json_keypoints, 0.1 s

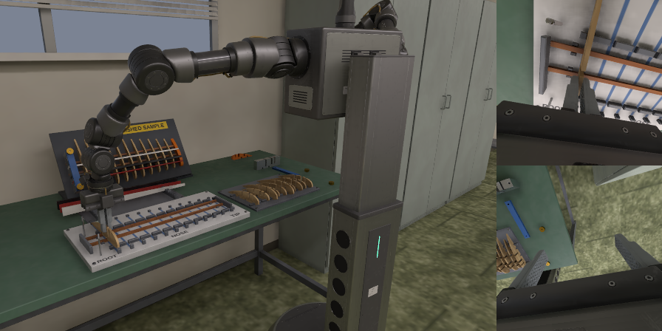R 492 -386 1139, 0 0 -100, 13 -99 0, 110. L 191 778 884, 0 0 -100, 15 -99 0, 5. Base. Camera -877 934 1383, 82 -50 -29, -52 -85 0
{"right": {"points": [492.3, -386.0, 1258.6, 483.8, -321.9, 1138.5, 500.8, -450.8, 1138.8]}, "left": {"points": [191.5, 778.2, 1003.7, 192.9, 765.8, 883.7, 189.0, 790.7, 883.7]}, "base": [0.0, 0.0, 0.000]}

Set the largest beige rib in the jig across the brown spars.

{"right": {"points": [492.4, -386.1, 1258.6, 484.0, -321.9, 1138.4, 500.9, -450.8, 1138.7]}, "left": {"points": [191.4, 778.2, 996.5, 192.6, 768.5, 876.5, 189.5, 788.2, 876.5]}}
